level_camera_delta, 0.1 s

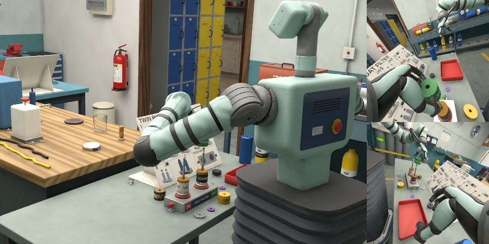R 372 493 1825, 6 91 -42, -99 0 -13, 36, tips 13 6 94, 13 73 95, 5 37 62. L 96 492 1599, 42 91 -6, -15 0 -99, 25, tips 13 -14 91, 13 -65 91, 5 -38 53. Base. Camera 722, 1 26 97, 100 -4 0

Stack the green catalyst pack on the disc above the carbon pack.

R500500500500500500501t500500500i500500499m500500499 L505505499500500500485t500493498i501508498m500500500 B500500500
